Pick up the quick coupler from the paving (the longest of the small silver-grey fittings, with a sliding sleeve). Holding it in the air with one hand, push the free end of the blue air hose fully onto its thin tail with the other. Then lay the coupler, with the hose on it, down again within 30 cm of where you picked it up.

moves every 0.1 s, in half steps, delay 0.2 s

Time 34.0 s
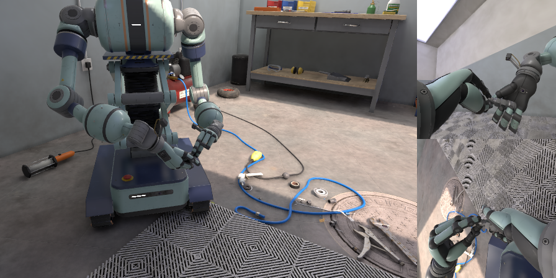C523 R489619487554524581541576450000t561597579i522558588m505550579r488547570e382577495 L493614478460549423480578560000t517461624i521442626m505461620r490457556e496597604

Rt495502499i500497496m500499496r500500497 Lt499482493i499519492
Rt497501499m500499496r500500497
Ri500497496m500499495r500500497
Rt499500500i500497495
Ri500497495r500500498 Lt498483493m500502499
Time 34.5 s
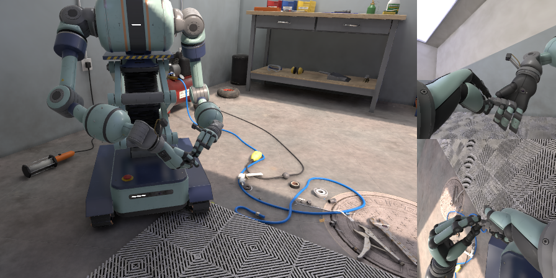C523 R489619487554524581541577450000t555600578i522555586m505548577r488548566e382577495 L493614478460549423480578560000t516460624i521441626m505461620r490457556e496597604

Ri500497495m500499495r500500497 Lt498488495i500516494
Rr500500497 Lt500498499i501504499m500501499
Ri500498495m500499495r500501497 Lt499506502i501492502m500496501r500501502
Ri500498496r500501497 Lt499509502i501489502m500485504r500501505
Rt502500500m500500496 Lt498512501i501488501m501480504r500503506
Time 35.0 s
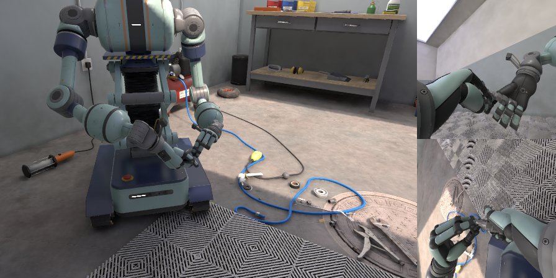C523 R488619487554524581541576450000t555600578i522551582m505546574r488548561e382577495 L493614478460549423480578560000t517457623i522447624m505461620r490457556e496597604

Rt504499501i500499497m500500496 Lt498511501i502488501m501482504r500502506
Rt507497501i500499497m500500496r500500497 Li502489500m501489502r500501505
Rt507497502i500499496m500500497r500500499 Li502491500m501494501
Rr500500499 Lr500500502
Ri500499496r500500499 L502506498t500504500i501493500m500495500r500500501
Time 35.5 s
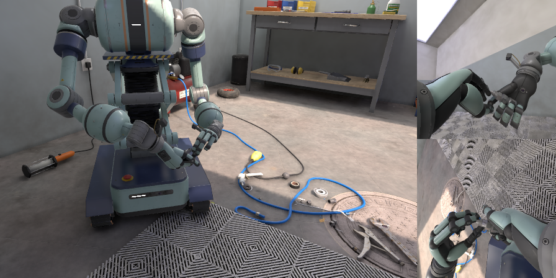C523 R488619487554524581541576450000t560598579i522549580m505544573r488547559e382577495 L493614478460549423480578560019t515469624i523432625m506439625r490460564e495597604

Rm500500496r500501498 L508502501t500503500i501496500m500497500e518492520
Rt499500500 L529488513t500506500i500497500m500494500e549482536
Ri500499496m500500496r500501498 L549478528502500500500t500503500i499502500m500497500e569472550
Rm500500496r500501498 L556500541512496499500t500506500i499499500m500494500
L554534547522494500500t500503500i499500500m500497500
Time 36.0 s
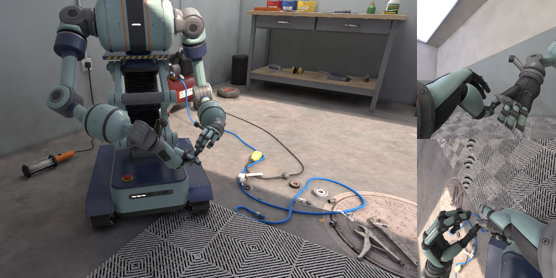C523 R488619487554524581541577450000t565596580i522548579m505543573r488546559e382577495 L497611480460549423480578560031t515474624i525424625m506432625r490460566e500596606

Ri500499496m500500495r499501498 L546568546530490499500t500504500i500499500m500497500
L536588541534490497500m500498500
Rr500501498 L529596538538490497500i500501500
Ri500499496r500501497 L531596537538490497500t500501500
L534596539538490497500i500502500
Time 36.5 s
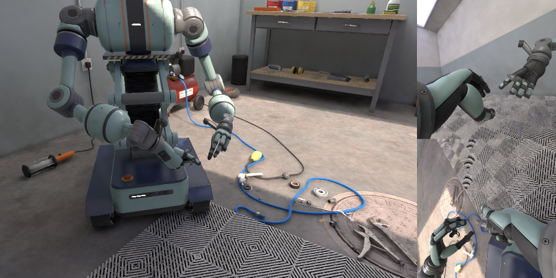C523 R488619487554524581541577450000t564596580i522547579m505542572r487546557e382577495 L509624492466566434476562575038t515479624i524425625m506427625r490460566e514588617

Rm500501495 L534594539538490497500t500501500i500501500
Rr500501497 L537590537538492497500
L537590537536492497500
Rm500501495 L539588537536492495500
Rr500501498 L540588539538492495500t500501500m500499500
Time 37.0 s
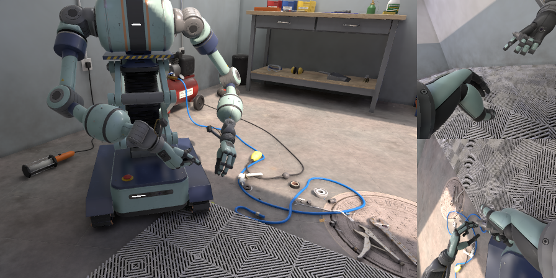C523 R489619487554524581541577450000t564596580i522546578m505541571r488545555e382577495 L517648504472586457470534589038t515480624i524426625m506427625r490460566e534579615

Rr500501498 L543584536538492495500
Ri500499496m500501495 L543584536538492495500i500499500
Rr500501498 L543584536538494495500
Rr500501498 L542582538538494495500
Rm500501495 L539578535536494497500
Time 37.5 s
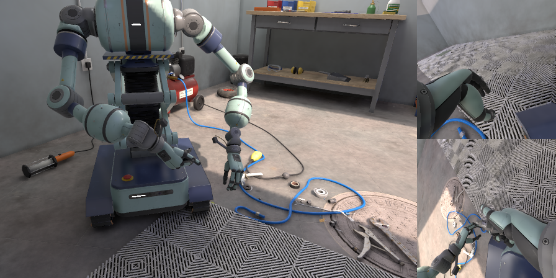C523 R488619487554524581541576450000t564596580i522546578m505541571r488544553e382577495 L527670515478597486463505593040t515481624i524426625m507426625r490460566e548573602

Ri500499495r499501498 L537574533532494497500e520486454
Rr499501498 L535568529530494495500
Rm500501495r500501498 L531564529528494495500
Rr500501498 L526558526526496498500
Rr500501498 L526554522524496498500
